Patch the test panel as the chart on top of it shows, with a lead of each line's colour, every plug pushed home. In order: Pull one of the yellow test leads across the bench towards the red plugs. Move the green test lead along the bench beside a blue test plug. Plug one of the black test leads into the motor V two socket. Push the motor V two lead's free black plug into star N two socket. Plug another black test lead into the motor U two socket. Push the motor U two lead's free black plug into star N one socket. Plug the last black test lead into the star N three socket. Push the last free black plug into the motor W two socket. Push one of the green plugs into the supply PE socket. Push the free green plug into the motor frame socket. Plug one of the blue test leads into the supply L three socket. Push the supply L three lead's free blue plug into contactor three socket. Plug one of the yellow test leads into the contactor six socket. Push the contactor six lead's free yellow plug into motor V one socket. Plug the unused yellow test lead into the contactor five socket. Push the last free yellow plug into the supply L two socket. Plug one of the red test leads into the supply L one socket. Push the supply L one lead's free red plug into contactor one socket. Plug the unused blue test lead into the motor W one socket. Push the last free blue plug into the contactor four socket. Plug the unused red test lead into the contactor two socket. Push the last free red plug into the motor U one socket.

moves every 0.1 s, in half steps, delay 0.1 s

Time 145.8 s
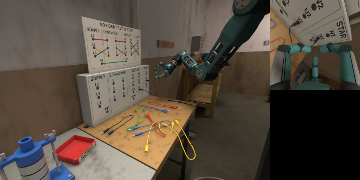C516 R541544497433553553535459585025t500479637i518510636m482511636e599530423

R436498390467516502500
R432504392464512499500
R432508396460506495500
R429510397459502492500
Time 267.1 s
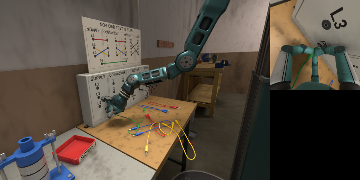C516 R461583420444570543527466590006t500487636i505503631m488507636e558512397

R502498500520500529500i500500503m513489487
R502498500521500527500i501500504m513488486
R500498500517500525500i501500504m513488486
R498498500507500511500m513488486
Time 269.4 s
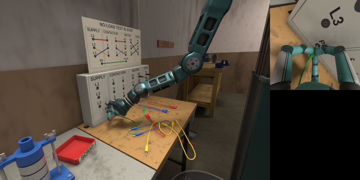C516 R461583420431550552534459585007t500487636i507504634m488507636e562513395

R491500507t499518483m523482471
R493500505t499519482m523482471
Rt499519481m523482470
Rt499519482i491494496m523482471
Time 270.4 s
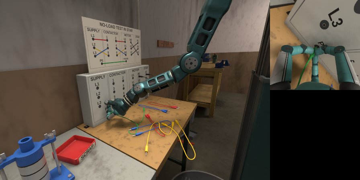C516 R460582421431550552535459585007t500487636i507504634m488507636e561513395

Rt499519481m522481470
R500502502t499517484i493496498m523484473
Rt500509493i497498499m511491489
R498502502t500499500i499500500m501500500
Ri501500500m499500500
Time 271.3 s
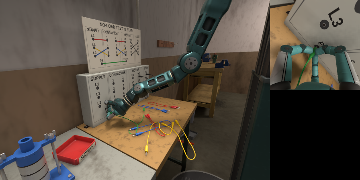C516 R459583421431550552535459585011t500484636i509505634m486508636e561513396

Ri505503501m498501500
Rt500499500i505503501m501500500
Rt500501500
R502500500i502501501
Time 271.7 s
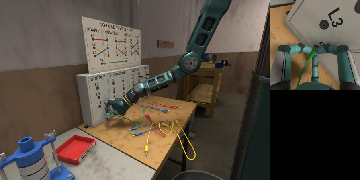C516 R459583421431550552535459585019t500481636i513508635m483510636e561513396

R504502499504500503500i501501501
R511504491509498509500
R521508483516494516500t500501500i500500501
R523506483516494518500t500505500i496498500m504498500
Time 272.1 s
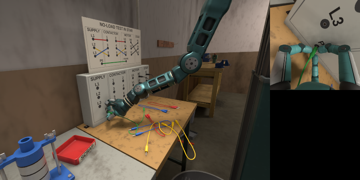C516 R460583420430547553535458584019t500482636i515509636m484509636e562513395

R520506489514496514500
R513502494509498507500t500504501i495497500
Rt500504500i496497500m504498500
R500500500502500502500t500504500i496497500m504498500
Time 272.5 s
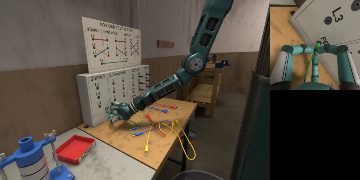C516 R464584418424535555537454580011t500487636i512507637m488507636e565514394

Rt500505500i495497500
R498500502500500500500t500505500i495497500m504498500
R493498505t500505500i495497500m504498500
R489498509t500500499i495497499m504497500
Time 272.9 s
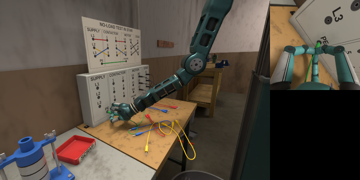C516 R464584418424534555537453580001t500491637i507504637m491505636e565514394

R482498512i494497499m501500500
R478498515t500506496i492496494m507496495
R475498519t500513491i486492485m515491486
R473498521t500519486i479488477m522487478
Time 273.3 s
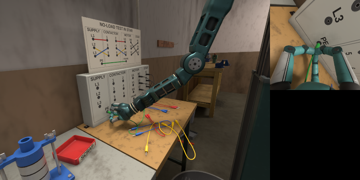C516 R463584418424534555537453580000t500491636i503502636m492505636e563514394

R471498520i479488476m522487478
R471498520i479488478m522488480
hold
hold
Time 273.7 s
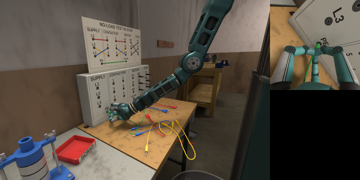C516 R463584418424534555537453580000t500493634i504502634m493504634e561513395

R471498522
R468498524
R466498526
R464498527
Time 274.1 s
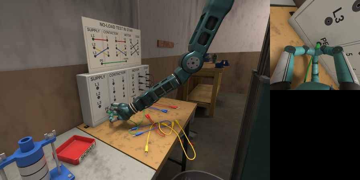C516 R463584418423534555537453581000t500493634i504502634m493504634e561513395

hold
hold
hold
R462498529
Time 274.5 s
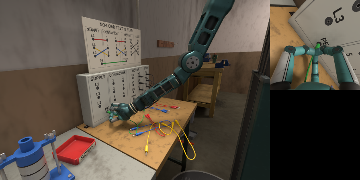C516 R463584418423534554537453581000t500493634i504502634m493504633e560512395

R459498531
hold
hold
hold
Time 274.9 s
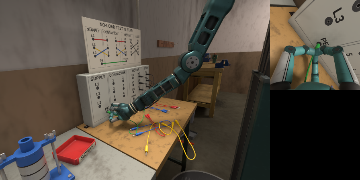C516 R463584418423534554537453581000t500493634i504502634m493504633e559512395

R487512506498500498500
hold
R487510508
hold
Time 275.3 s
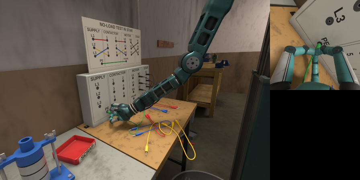C516 R463585418423534554536453581000t500493634i504502634m493504634e561513395

hold
R484506510
R486504510
R486500512500502498500
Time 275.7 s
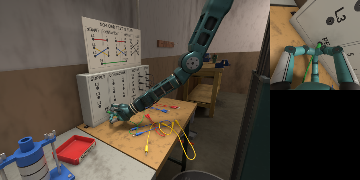C516 R463585418423534554536453581000t500493634i504502634m493504634e561513395

R486498512500504498500i479488479m521488481
R490498511t500509492i487493487m513492488
R493498509t500496499i503502498m499500498
R495500505t500488502i513507502m490506502
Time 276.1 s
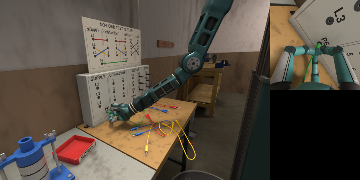C516 R463584418424534555537453580000t500492634i504502634m493504634e562513394

Rt500487503i515509503m488507503
R500500500t500488504i516509504m487507505
R505496495t500496501i513508504m495503502
R514488488i507504503
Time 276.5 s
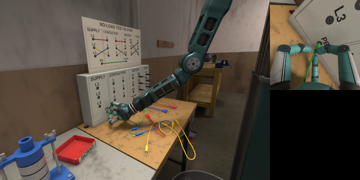C516 R463584419424534556537453580025t500478637i518510635m482511636e563514394

R521480483498500498500i499500501m501499500
R523474481493498493500t500501500i496498500
R523472483490500486500
R526470485487502480500
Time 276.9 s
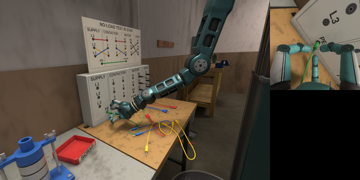C516 R466581415425537554536454581027t500479637i520512637m482511637e571516393

R528466484485502478500
R531464480483502475500
R533460478481500473500
R529464480483500475500
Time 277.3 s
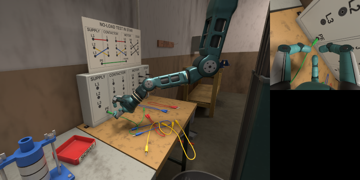C516 R472575412432554550529458586025t500479637i518510636m482510637e579517392

R518478488490500486500
hold
hold
hold
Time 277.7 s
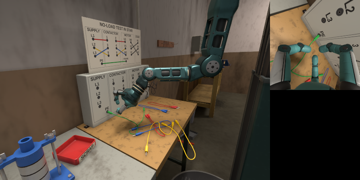C516 R476570409439565545525461589025t500479637i518510636m482510637e581517391

hold
R491514505505500507500
R482530512510500516500
R478538515513500520500
R478536515515500520500
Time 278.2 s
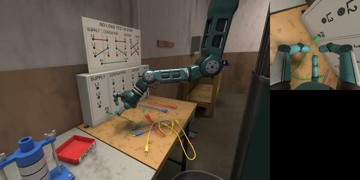C516 R474574410434558548528459587025t500479637i518510636m482510637e580517392

R478534515515500520500
R478534513513500520500
R480528511512500518500
R484524510510498514500
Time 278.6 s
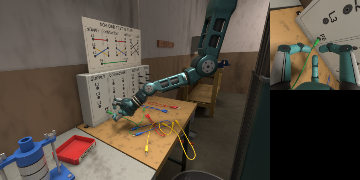C516 R469580413428545553533455583025t500479637i518510636m482510637e576516392

R486520510509498511500
R488514513507500507500
R488508514i499499500m501499500
R486502510t500504500i496498500m504497500
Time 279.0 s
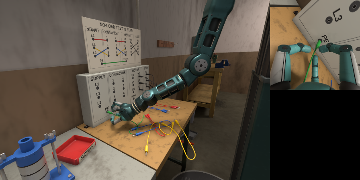C516 R467584416425535555537453580025t500479637i518510636m482510637e569515393

R491500507
Rt500505500i496497500m504497500
R498500500t500504500i496497500m505497500
Rt500504500i496497500
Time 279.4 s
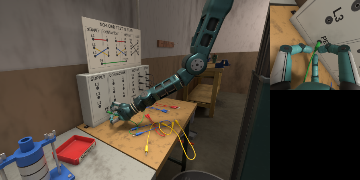C516 R465584417424535555537453580016t500483637i514508637m486508637e566514393

Rt500504500i496497500m505497500
Rt500504500i495497500m505497500
Rt500505500i495497500m505497500
R497500504t500505500i495497500m505497500
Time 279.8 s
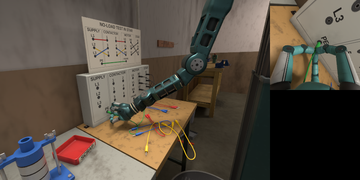C516 R464584417424535555537453580003t500489637i509505637m492505637e566514393

R491498507t500505499i495497499m505497499
R484498510t500500499i494497499m501499499
R480498513500502502500t500500499
R477498517t500505497i493496494m508495494
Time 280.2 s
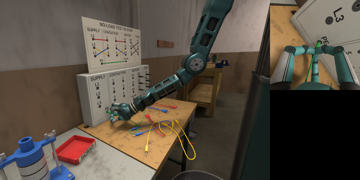C516 R464584417424535555536453580000t500491637i506504638m493504638e565514394

R475500519t500513492i486492486m517490485
R473498519t500518486i479488477m524486476
R471496520t500518487i478487477m525486476
hold
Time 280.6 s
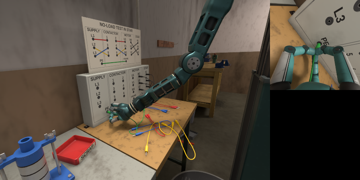C516 R463584418424535555537453580000t500493634i505503635m493504635e561513394

hold
hold
hold
R491498507
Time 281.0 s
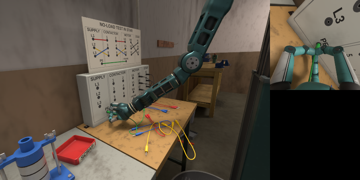C516 R462584419424534555537453580000t500493634i505503635m493504635e561513395

R502498498t500517488i478488478m524486478
R505500497t500510492i485492485m517490485
R506500497t500497499i500500496m502499496
R506500497t500488502i511507501m491505500
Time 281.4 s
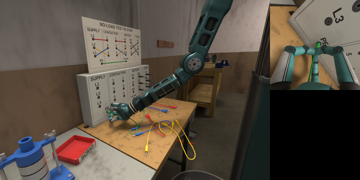C516 R463584418424534556538453580000t500493635i505503636m493504636e564514394

R507502495t500487503i514508502m488507501
R507502493t500488502i513507502m488507501
R507498493t500496500i506503501m494503501
R514490490i501501500
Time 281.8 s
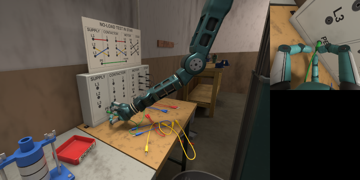C516 R464584417425534556538453580025t500478637i518510636m482510636e566514393

R520480485498498498500m501499500
R525472481493498491500t500501500
R527468481488500484500
R529466482485502478500
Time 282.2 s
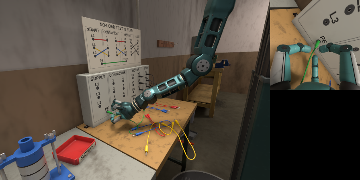C516 R467581414425537554535454581025t500479636i518510636m482510636e573516392

R531462480483502475500
R533460480481502473500
R533460478481500473500
R525468481485500480500
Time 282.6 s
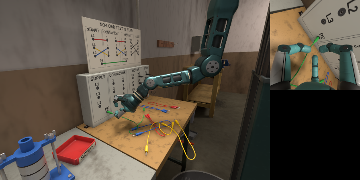C516 R475572409434558548528459587024t500479636i518510636m482510636e582517391

R514484490
hold
hold
R498500500500500500500
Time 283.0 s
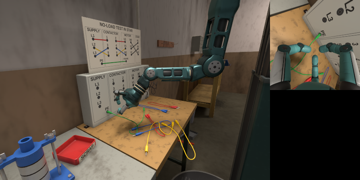C516 R478570407439565545525462589024t500479636i518510636m482510636e583517391

hold
hold
R516486502498508498500
R534474505497516495500
R552474521493532493500
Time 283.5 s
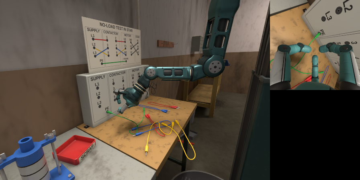C516 R480568408441566547528462588024t500479636i518510636m482510636e584517391

R559486540491544491500
R559496557489552490500
R556506564489554490500
R553512570487554492500
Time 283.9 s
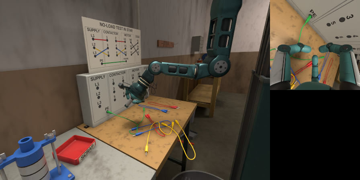C516 R492565417461572557551465579024t500479636i518510636m482510636e589517391

R551518570487552492500
R549524569487552494500
R547528569486552496500
R543536568486552498500
